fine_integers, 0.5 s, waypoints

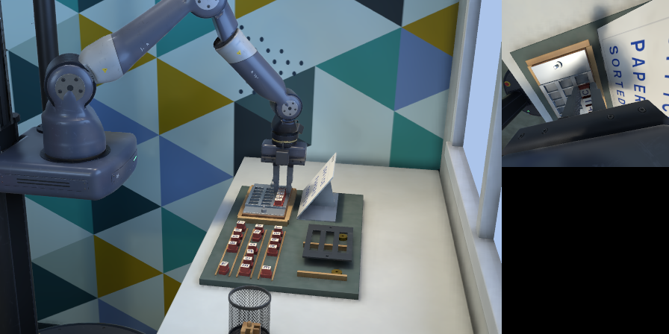R 537 191 61, -1 0 -100, 100 0 -1, 20. Base. Camera 736 -1554 785, -15 92 -36, 99 17 2
53651,19117,6073,-22110,-22215,53,2039,0,0,0

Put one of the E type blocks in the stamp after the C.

52497,13000,9017,-25120,-18764,62,2539,2,-15,-1
